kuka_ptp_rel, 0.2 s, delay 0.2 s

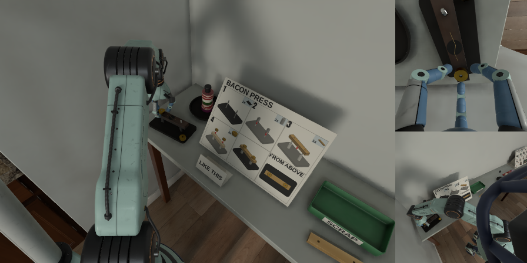R joints -27 47 71 -4 55 -100, 541 281 82, 0 0 -100, -63 78 0, 41, tips 0 -28 147, 25 14 147, -25 14 146. Torso joints 283. Base. Camera -71 -189 811, 59 29 -76, 43 -90 -1

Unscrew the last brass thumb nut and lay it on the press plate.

PTP_REL {A1 -0.05, A2 0.01, A3 -0.02, A4 -0.14, A5 0.06, A6 22.61}
GRIP(40.7)
